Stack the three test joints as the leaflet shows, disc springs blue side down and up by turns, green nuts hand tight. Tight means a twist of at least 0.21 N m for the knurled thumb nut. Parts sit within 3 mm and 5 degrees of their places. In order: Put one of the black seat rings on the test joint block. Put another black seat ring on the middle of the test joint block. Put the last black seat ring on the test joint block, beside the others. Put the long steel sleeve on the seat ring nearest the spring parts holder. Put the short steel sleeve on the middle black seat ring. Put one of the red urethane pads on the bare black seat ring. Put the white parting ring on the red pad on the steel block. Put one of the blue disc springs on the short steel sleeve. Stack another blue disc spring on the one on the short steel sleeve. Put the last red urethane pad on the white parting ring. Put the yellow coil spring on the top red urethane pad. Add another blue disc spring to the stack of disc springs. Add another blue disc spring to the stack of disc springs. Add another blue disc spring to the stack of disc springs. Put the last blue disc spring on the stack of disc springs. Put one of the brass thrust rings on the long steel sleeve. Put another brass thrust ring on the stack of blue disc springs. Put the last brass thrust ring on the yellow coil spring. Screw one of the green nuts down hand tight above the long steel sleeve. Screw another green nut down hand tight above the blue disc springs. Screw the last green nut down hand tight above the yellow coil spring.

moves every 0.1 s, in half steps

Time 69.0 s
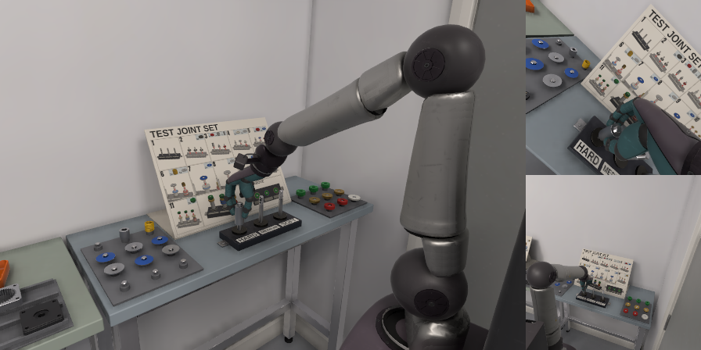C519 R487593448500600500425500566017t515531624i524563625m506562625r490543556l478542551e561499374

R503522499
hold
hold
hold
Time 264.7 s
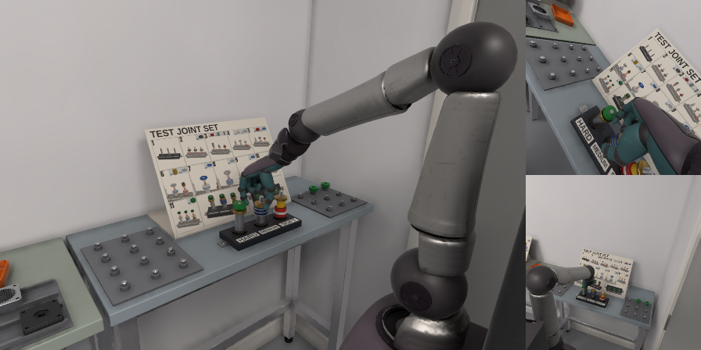C519 R499585446501600502410500544024t515520624i514574625m506543574r490540566l479539560e571498370

R471498437i502494499
R442500468i500501500
R428500502i499503501
R440502535
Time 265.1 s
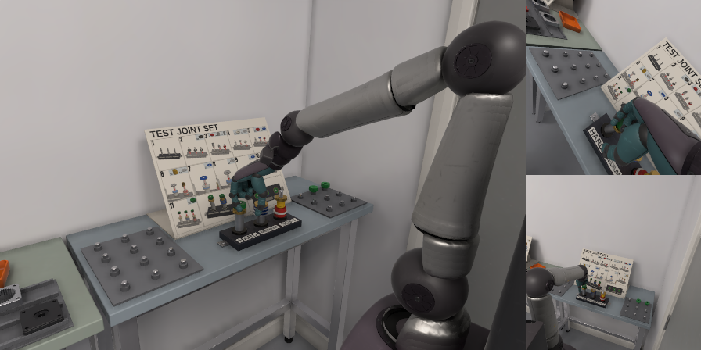C519 R491585439501600502410500543022t515520624i515571625m506543574r490540566l479539560e572498369

R467502560
R490502560
R503500540
hold
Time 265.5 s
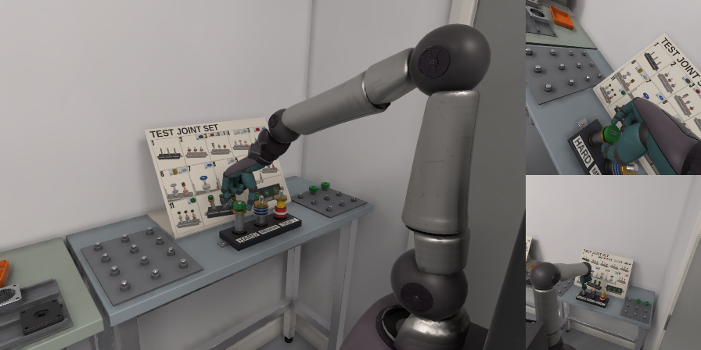C519 R487586448502600502410501543023t515520624i515573626m506543574r490540566l479539560e565499376

R502498504
hold
hold
Rt500505500i500494500
hold
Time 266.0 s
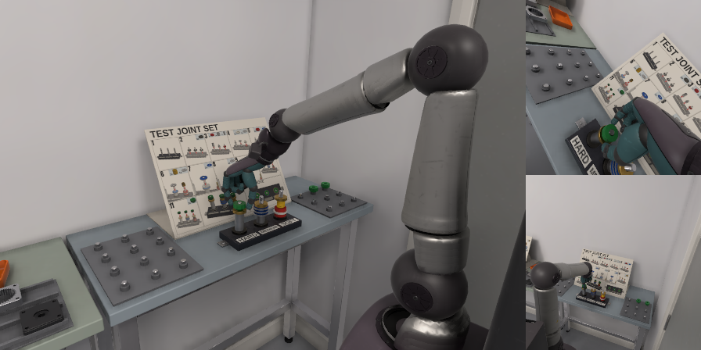C519 R487586448501600502410500543023t515521624i515573626m506543574r490540566l479539560e565499376

Rt500505500i500493500
Rt500504500i500493500
Rt501507499i501491498
R503500499t502521494i504478492m500500497r500500497l500500498
Rt504534487i506466484l501500497
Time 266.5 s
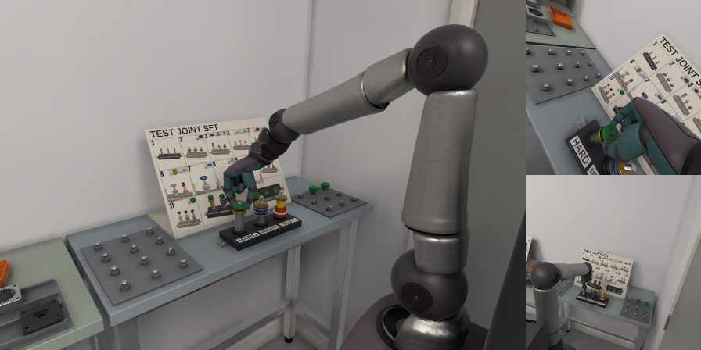C519 R487585448501600502410500543015t515525625i515567626m506543574r490540566l479539560e565499376

Rt504536485i506464483m500500497r500500497
R503500499500508500500t505537484i506463482m500500497r500500497l501501497
R503500499500524500500m500500497
R503500499500538500500m500500497r500500497l500500498
